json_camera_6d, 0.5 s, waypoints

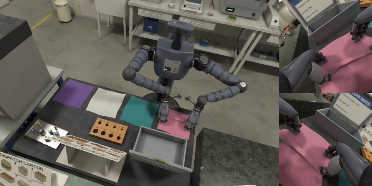R 204 194 1397, 7 67 74, -19 73 -65, 39, tips 15 20 125, 21 74 126, 4 75 125, -13 74 122, -28 76 109. L 362 237 1374, -20 61 77, 35 -69 63, 41, tips 15 -18 124, 21 -75 125, 4 -75 125, -12 -75 121, -28 -77 109. Base. Camera 2005, 6 -63 -77
{"right": {"position": [0.204, 0.194, 1.397], "rotation": [0.979, 0.095, -0.179, -0.191, 0.734, -0.652], "gripper": 0.039, "thumb": [0.015, 0.020, 0.125], "index": [0.021, 0.074, 0.126], "middle": [0.004, 0.075, 0.125], "ring": [-0.013, 0.074, 0.122], "little": [-0.028, 0.076, 0.109]}, "left": {"position": [0.362, 0.237, 1.374], "rotation": [-0.914, -0.400, 0.076, 0.354, -0.689, 0.633], "gripper": 0.041, "thumb": [0.015, -0.018, 0.124], "index": [0.021, -0.075, 0.125], "middle": [0.004, -0.075, 0.125], "ring": [-0.012, -0.075, 0.121], "little": [-0.028, -0.077, 0.109]}, "base": [0.000, 0.000, 0.000]}

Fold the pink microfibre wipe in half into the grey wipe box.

{"right": {"position": [0.204, 0.197, 1.398], "rotation": [0.979, 0.095, -0.180, -0.191, 0.734, -0.652], "gripper": 0.022, "thumb": [0.015, 0.030, 0.125], "index": [0.021, 0.062, 0.126], "middle": [0.004, 0.072, 0.126], "ring": [-0.013, 0.064, 0.122], "little": [-0.027, 0.067, 0.109]}, "left": {"position": [0.362, 0.238, 1.378], "rotation": [-0.912, -0.403, 0.070, 0.354, -0.692, 0.629], "gripper": 0.043, "thumb": [0.015, -0.017, 0.124], "index": [0.021, -0.075, 0.125], "middle": [0.004, -0.075, 0.125], "ring": [-0.013, -0.075, 0.121], "little": [-0.027, -0.077, 0.109]}, "base": [0.000, 0.000, 0.000]}
